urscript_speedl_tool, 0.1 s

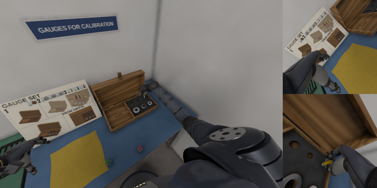R 29 583 586, 9 98 16, -54 -8 84, 4, tips 15 35 124, 26 55 126, 7 53 125, -10 42 56, -22 42 51. L -448 492 106, 0 100 0, 23 0 -97, 96, tips 15 12 123, 21 -105 125, 4 -107 126, -13 -107 122, -28 -105 102. Base. Camera 644, 0 70 71, 100 0 0

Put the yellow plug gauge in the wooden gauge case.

speedl(in_tool([0.000, 0.000, 0.000, 0.00, 0.00, 0.00]), a=5) # right
rq_move(255) # right
set_thumb([-0.022, -0.052, 0.012]) # right
set_index([0.010, 0.056, 0.020]) # right
set_middle([0.000, 0.000, 0.000]) # right
set_ring([0.000, 0.000, 0.000]) # right
set_little([0.000, 0.000, 0.000]) # right
speedl(in_tool([0.000, 0.000, 0.000, 0.00, 0.00, 0.00]), a=5) # left
rq_move(0) # left
set_thumb([0.000, 0.000, 0.000]) # left
set_index([0.000, 0.000, 0.000]) # left
set_middle([0.000, 0.000, 0.000]) # left
set_ring([0.000, 0.000, 0.000]) # left
set_little([0.000, 0.000, 0.000]) # left
set_base([0.000, 0.000, 0.00])
